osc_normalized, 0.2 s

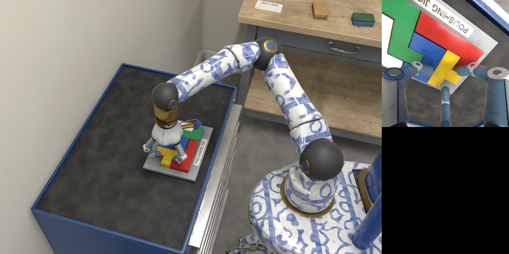R 477 -123 41, 0 -1 -100, 29 96 -1, 48, tips 0 -33 132, 28 16 133, -28 16 132. Base. Camera 425 650 1053, -1 -66 -75, -100 0 1

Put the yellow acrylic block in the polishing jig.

[-0.009, 0.000, 0.185, 0.000, 0.000, 0.000, 0.31, 0.000, 0.000, 0.000, 0.000, 0.000, 0.000, 0.000, 0.000, 0.000, 0.000, 0.000, 0.000]
